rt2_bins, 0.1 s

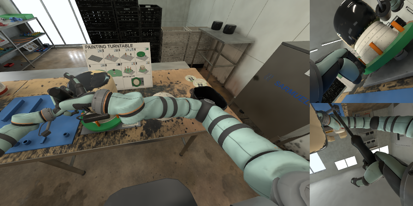R 407 189 1194, 71 57 42, -55 82 -17, 9, tips 13 12 105, 16 34 55, 5 33 55. L 559 291 917, 35 -62 -70, -35 61 -71, 0, tips 18 -37 67, 14 -43 105, 5 -36 62. Base. Head -11 40. Camera 144 -14 1363, 66 -15 -74, -19 -98 3

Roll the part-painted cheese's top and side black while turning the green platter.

0 132 128 134 128 132 128 216 128 128 128 128 128 128 128 128 128 128 128 128 128 128 128 255 128 128 128 128 128 128 128 128 128 128 128 128 128 128
